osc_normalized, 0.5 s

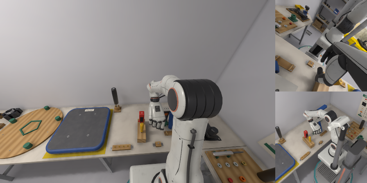R 413 -31 933, -1 -2 -100, -100 -3 1, 12, tips 24 42 155, 25 88 157, 9 62 105, -14 57 94, -30 55 85. Base. Camera 27 151 1566, 79 -5 -62, -7 -100 0

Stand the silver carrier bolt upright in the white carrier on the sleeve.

[-0.192, 0.035, -0.216, 0.012, -0.002, -0.022, 0.97, 0.002, 0.034, -0.012, 0.001, -0.033, -0.011, 0.000, -0.001, -0.010, 0.001, -0.002, -0.008, 0.001, 0.002, -0.013, 0.000, 0.000, 0.000]
